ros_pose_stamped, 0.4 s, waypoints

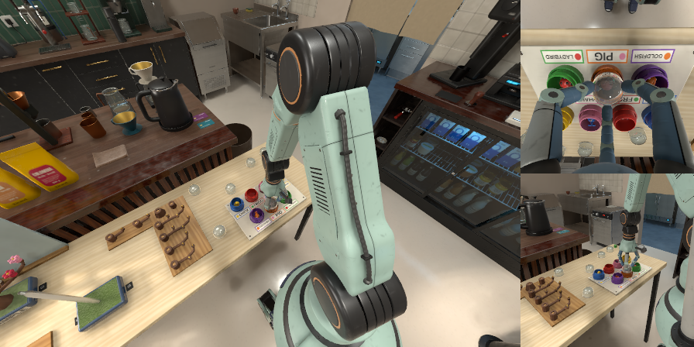R 344 -88 72, 0 0 -100, 45 90 0, 44, tips 0 -30 147, 28 16 147, -25 14 147. Base. Camera 35 169 754, 52 -34 -78, -54 -84 0
pose: {position: {x: 0.3443, y: -0.0883, z: 0.0718}, orientation: {x: 0.229, y: 0.973, z: -0.002, w: 0.001}}
gripper: {position: 0.0442}
thumb: {thumb_x: 0.0000, thumb_y: -0.0297, thumb_z: 0.1469}
index: {index_x: 0.0280, index_y: 0.0158, index_z: 0.1466}
middle: {middle_x: -0.0247, middle_y: 0.0141, middle_z: 0.1468}
base: {forward: 0.0000, left: 0.0000, turn_left: 0.000}

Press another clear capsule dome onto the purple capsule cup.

pose: {position: {x: 0.3489, y: -0.0894, z: 0.0919}, orientation: {x: 0.229, y: 0.973, z: -0.002, w: 0.001}}
gripper: {position: 0.0662}
thumb: {thumb_x: 0.0000, thumb_y: -0.0412, thumb_z: 0.1469}
index: {index_x: 0.0352, index_y: 0.0208, index_z: 0.1465}
middle: {middle_x: -0.0357, middle_y: 0.0210, middle_z: 0.1467}
base: {forward: 0.0000, left: -0.0001, turn_left: 0.000}
